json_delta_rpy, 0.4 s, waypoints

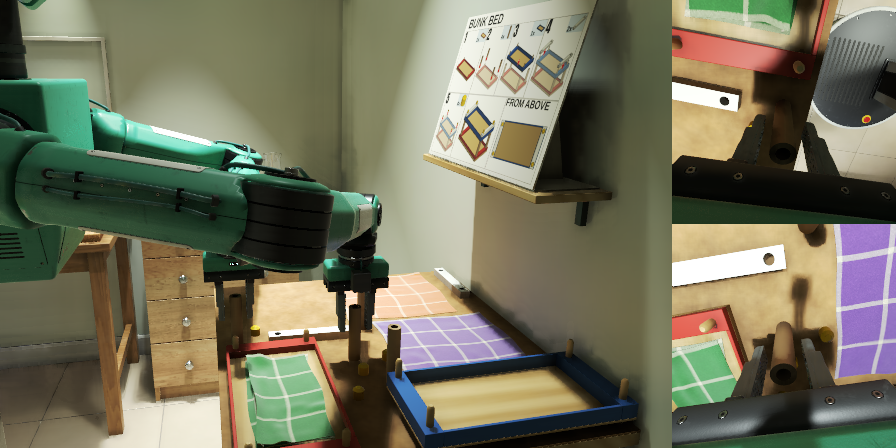R 611 -90 73, 0 -1 -100, 100 -1 0, 39. L 399 9 72, 0 0 -100, -100 1 0, 42. Base. Camera 361 -998 518, 22 94 -26, 97 -23 0

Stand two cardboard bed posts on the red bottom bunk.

{"right": {"position": {"x": -0.2, "y": -0.9, "z": 0.0}, "grip": 0.00}, "left": {"position": {"x": 0.0, "y": 0.0, "z": 0.1}, "grip": 0.00}}
